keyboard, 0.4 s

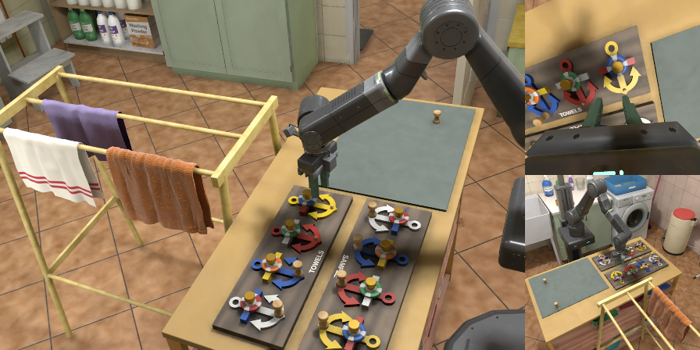R 34 989 1123, 0 100 -1, 61 1 79, 35. Base. Camera 1109, -7 64 77, 99 12 0

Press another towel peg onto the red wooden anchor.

> d37 f2 w106 q1
